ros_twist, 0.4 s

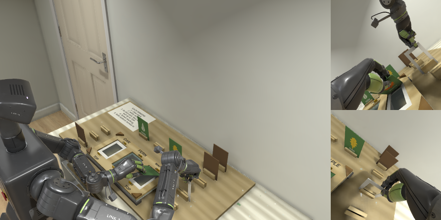R 549 -296 985, 0 0 -100, 100 0 0, 0, tips 15 40 124, 24 53 126, 6 53 126, -10 41 58, -21 41 53. L 445 -114 968, 75 -6 -66, -64 15 -75, 0, tips 14 -38 124, 24 -54 125, 6 -51 125, -10 -43 57, -22 -42 52. Base. Camera -119 -916 1977, 55 61 -57, 74 -67 -2

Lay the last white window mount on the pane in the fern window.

right_twist: {linear: {x: 0.000, y: 0.000, z: 0.000}, angular: {x: 0.00, y: 0.00, z: 0.00}}
right_gripper: {position: 0.000}
right_thumb: {thumb_x: 0.000, thumb_y: 0.000, thumb_z: 0.000}
right_index: {index_x: 0.000, index_y: 0.000, index_z: 0.000}
right_middle: {middle_x: 0.000, middle_y: 0.000, middle_z: 0.000}
right_ring: {ring_x: 0.000, ring_y: 0.000, ring_z: 0.000}
right_little: {little_x: 0.000, little_y: 0.000, little_z: 0.000}
left_twist: {linear: {x: -0.029, y: -0.005, z: -0.086}, angular: {x: 0.01, y: 0.67, z: 0.00}}
left_gripper: {position: 0.036}
left_thumb: {thumb_x: 0.002, thumb_y: 0.047, thumb_z: 0.001}
left_index: {index_x: 0.000, index_y: -0.043, index_z: 0.000}
left_middle: {middle_x: 0.000, middle_y: -0.045, middle_z: 0.000}
left_ring: {ring_x: 0.003, ring_y: 0.008, ring_z: 0.011}
left_little: {little_x: 0.002, little_y: 0.007, little_z: 0.008}
cmd_vel: {linear: {x: 0.000, y: 0.000}, angular: {z: 0.000}}
